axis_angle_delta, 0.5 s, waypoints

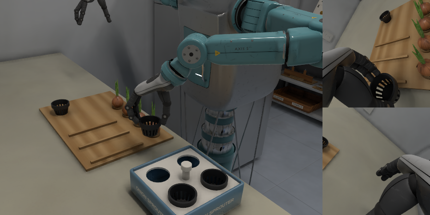R 442 -275 1114, 0 0 -100, 100 0 0, 96, tips 15 -12 123, 21 106 124, 4 106 125. L 447 301 964, 1 -1 -100, -78 62 -1, 54, tips 16 -13 124, 21 -82 126, 4 -81 125. Base. Camera 716 949 1345, -38 -81 -44, -91 42 1

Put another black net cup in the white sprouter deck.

right position: 0.0 0.0 0.0; rotation: -0.84 -0.11 -0.53 0.1
left position: -3.5 10.9 0.3; rotation: 0.77 0.62 -0.17 0.3; gripper: 3.9; thumb: 0.0 -0.5 0.0; index: 0.0 0.3 0.0; middle: 0.0 0.2 -0.1
base: 0.0 0.0 0.0
